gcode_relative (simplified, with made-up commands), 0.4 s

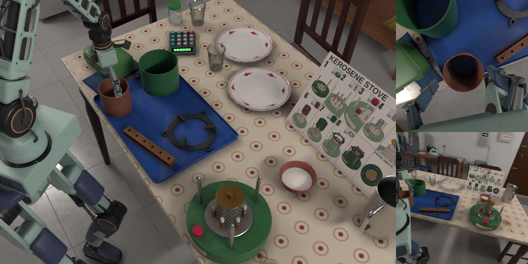R 54 427 887, 0 1 -100, 75 -66 0, 131. Base. Camera 803 -515 1958, -26 60 -76, 93 38 -2

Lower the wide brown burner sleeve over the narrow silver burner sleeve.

G91 G1 X2.8 Y-2.6 Z-17.8
